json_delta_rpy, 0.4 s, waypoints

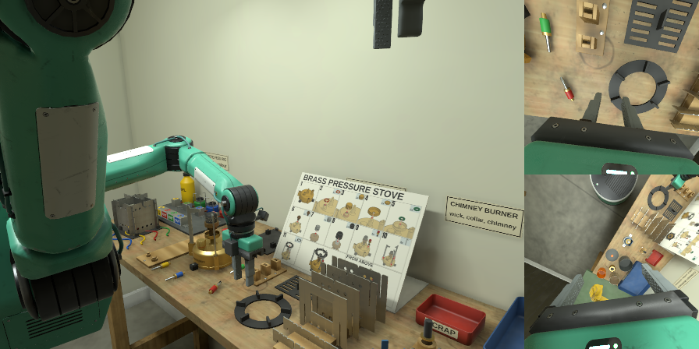R 402 -533 601, 0 0 -100, 65 76 0, 110. L 472 -60 69, -1 -1 -100, 13 -99 1, 38. Base. Camera 36 -802 548, 55 80 -23, 82 -57 -4

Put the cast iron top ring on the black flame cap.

{"right": {"position": {"x": -0.6, "y": 0.1, "z": 0.2}}, "left": {"position": {"x": 4.8, "y": -5.7, "z": -58.4}, "rotation": {"roll": 0.2, "pitch": -0.3, "yaw": 0.6}}, "base": {"forward": 0.1, "left": 0.0, "turn_left": 0.0}}
